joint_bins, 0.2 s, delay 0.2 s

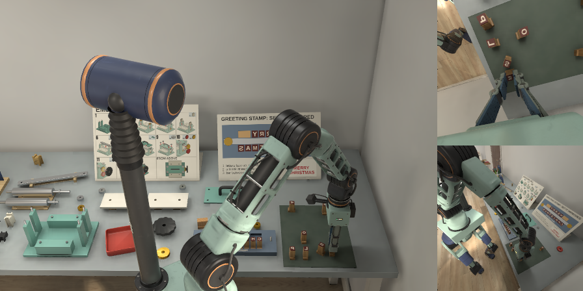R joints -4 38 8 105 -8 37 51, 507 90 854, 0 0 -100, 55 84 0, 17. Torso joints 357. Base. Camera -286 -713 2015, 37 73 -58, 88 -47 -4

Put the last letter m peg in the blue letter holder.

130 114 133 130 129 140 118 17 128 128 128 128
